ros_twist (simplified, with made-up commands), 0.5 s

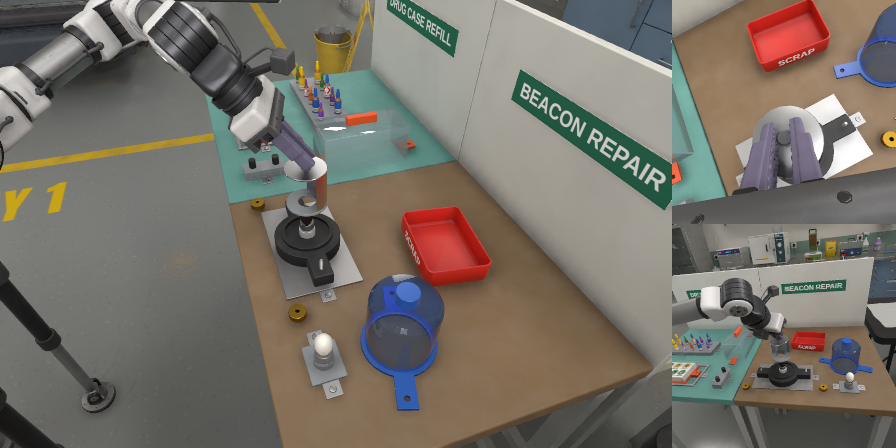R 702 -234 966, 56 -29 -78, -46 -89 0, 13. Camera 481 -725 1322, 36 64 -68, 88 -48 1

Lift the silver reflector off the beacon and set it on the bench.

twist: {linear: {x: 0.197, y: 0.038, z: -0.035}, angular: {x: 0.01, y: -0.01, z: 0.20}}
gripper: {position: 0.008}
